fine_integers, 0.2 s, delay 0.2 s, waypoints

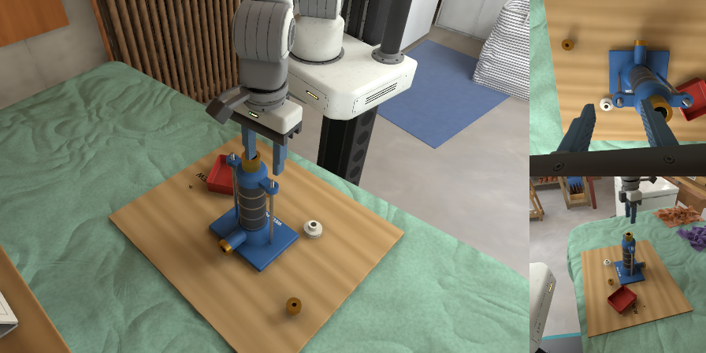R 516 350 1090, 0 0 -100, 23 -97 0, 50. Camera 814 734 1538, -43 -56 -71, -79 61 0
51647,34992,108984,-31168,-3644,20,4979

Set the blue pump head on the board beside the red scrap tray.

49543,29028,107984,-31226,-3503,105,4979
